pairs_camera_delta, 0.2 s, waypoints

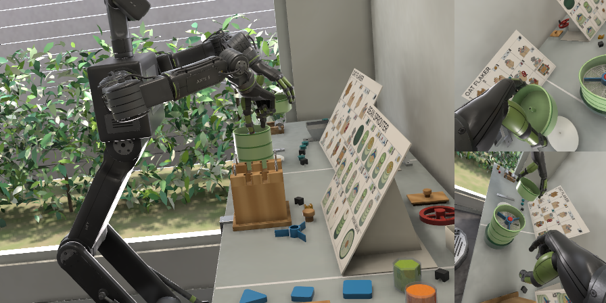R 84 -71 1663, 12 96 26, 55 -29 78, 29, tips 15 16 124, 15 78 125, 6 43 74, -10 40 66, -21 39 60. L 150 -165 1965, 11 96 26, -91 0 41, 96, tips 15 15 121, 21 -112 120, 4 -111 124, -13 -107 121, -28 -103 103. Base. Camera 583, -13 -96 -26

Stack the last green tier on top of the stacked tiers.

R: position x=+0 y=+0 z=+0 grip=+1 thumb thumb_x=+0 thumb_y=-1 thumb_z=+0 index index_x=+0 index_y=+0 index_z=+0 middle middle_x=+0 middle_y=+0 middle_z=+0 ring ring_x=+0 ring_y=+0 ring_z=-1 little little_x=+1 little_y=+0 little_z=-1 | L: position x=-23 y=+9 z=-50 rotation rx=-0.1 ry=+0.1 rz=+0.1 thumb thumb_x=-3 thumb_y=-6 thumb_z=+1 index index_x=+0 index_y=+3 index_z=+2 middle middle_x=+1 middle_y=+11 middle_z=+2 ring ring_x=+0 ring_y=+4 ring_z=+1 little little_x=+0 little_y=-2 little_z=+0 | base forward=+0 left=+0 turn_left=+0.0
